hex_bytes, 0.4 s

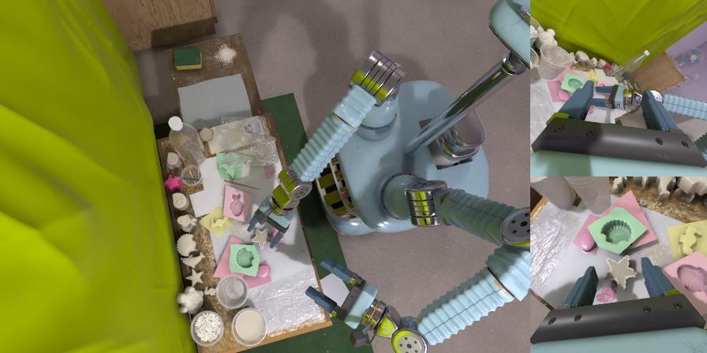R -2 1072 104, -37 76 -53, -81 2 59, 72. L 130 866 -17, -81 22 54, 35 -57 75, 78. Camera 1118, 0 97 26, 100 0 0

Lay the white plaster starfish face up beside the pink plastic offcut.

7567F68D47F08037EC3C38008008008008008002BA
